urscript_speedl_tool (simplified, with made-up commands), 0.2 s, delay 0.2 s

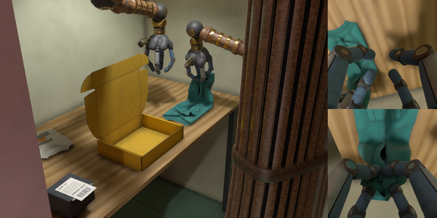R 184 674 1761, 15 96 22, -20 -19 96, 8, tips 0 -14 174, 13 -1 173, 0 14 174, -14 -1 174. L -28 611 1743, 0 100 0, -99 0 16, 44, tips 0 32 179, 32 0 179, 0 -32 179, -31 0 179. Base. Camera 829, 0 43 90, 100 1 0

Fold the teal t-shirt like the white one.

right: speedl(in_tool([0.072, -0.063, -0.025, -0.17, -0.18, 0.00]), a=5)
right: rq_move(255)
right: set_thumb([0.000, 0.000, 0.000])
right: set_index([0.000, 0.000, 0.000])
right: set_middle([0.000, 0.000, 0.000])
right: set_ring([0.005, 0.003, -0.003])
left: speedl(in_tool([0.001, 0.001, 0.000, 0.00, 0.00, 0.00]), a=5)
left: rq_move(197)
left: set_thumb([0.000, 0.000, 0.000])
left: set_index([0.000, 0.000, 0.000])
left: set_middle([0.000, 0.000, 0.000])
left: set_ring([0.000, 0.000, 0.000])
set_base([0.000, 0.000, 0.00])
